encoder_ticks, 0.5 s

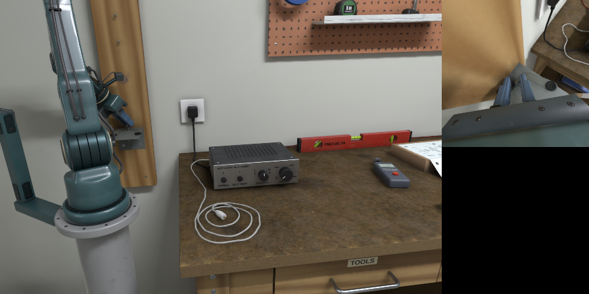R joints -58 13 133 36 11 50, 332 223 1008, 64 -8 -77, -12 -99 0, 20. Camera -396 -538 1271, 82 46 -34, 48 -88 -3
1388,2201,3560,2463,2178,2622,20

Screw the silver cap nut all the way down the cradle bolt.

1579,2118,3653,2170,1981,2208,19
